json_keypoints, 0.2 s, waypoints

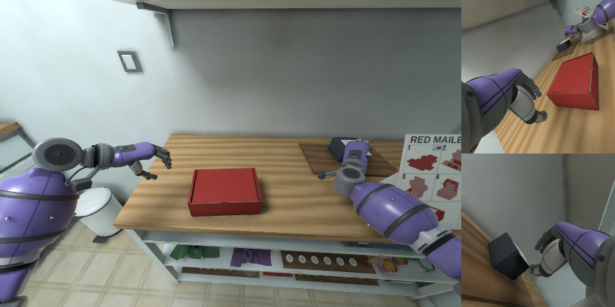R 607 -524 113, 44 -72 -53, 62 -18 77, 36, tips 15 21 125, 21 73 125, 4 73 125, -13 73 121. L 511 200 152, 22 -26 -94, -59 73 -34, 36, tips 15 -21 124, 21 -72 125, 4 -73 125, -13 -73 122. Base. Head -3 39. Camera 157 -4 500, 78 -4 -63, -5 -100 0
{"right": {"points": [553.5, -437.1, 175.9, 589.2, -519.0, 91.0, 623.9, -529.2, 134.1], "thumb": [15.3, 21.4, 124.5], "index": [20.6, 72.6, 125.0], "middle": [4.2, 72.7, 125.1], "ring": [-12.5, 73.0, 121.4]}, "left": {"points": [484.2, 231.7, 265.0, 494.2, 220.5, 142.7, 527.4, 179.6, 162.0], "thumb": [15.1, -21.4, 124.2], "index": [20.8, -71.9, 125.2], "middle": [4.5, -73.0, 125.1], "ring": [-12.6, -73.1, 121.9]}, "base": [0.0, 0.0, 0.000], "head": [-0.050, 0.682]}

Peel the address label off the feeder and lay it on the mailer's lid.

{"right": {"points": [575.6, -477.1, 157.8, 613.5, -559.1, 74.9, 644.7, -567.9, 112.9], "thumb": [15.4, 28.3, 123.3], "index": [20.6, 69.9, 125.0], "middle": [4.2, 71.1, 125.1], "ring": [-12.5, 69.7, 121.4]}, "left": {"points": [485.5, 231.2, 264.8, 495.2, 220.1, 142.5, 528.6, 179.0, 161.8], "thumb": [15.3, -21.4, 124.9], "middle": [4.4, -72.2, 125.1]}, "base": [-0.3, 0.2, 0.000], "head": [-0.032, 0.682]}
